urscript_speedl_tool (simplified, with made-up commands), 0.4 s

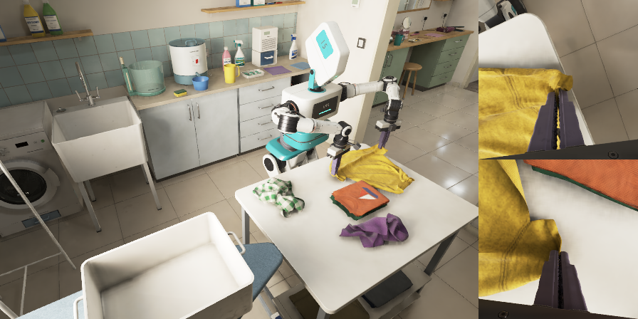R 477 906 1161, 1 100 0, -79 0 -61, 2. L 816 899 1390, -1 100 -1, 97 2 24, 5. Base. Camera 952, -1 57 82, 100 3 0

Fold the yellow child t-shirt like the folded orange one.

right: speedl(in_tool([0.000, 0.000, 0.000, 0.00, 0.00, 0.00]), a=5)
right: rq_move(254)
left: speedl(in_tool([-0.032, -0.074, -0.078, 0.05, -0.01, -0.45]), a=5)
left: rq_move(243)
set_base([0.000, 0.000, 0.000])
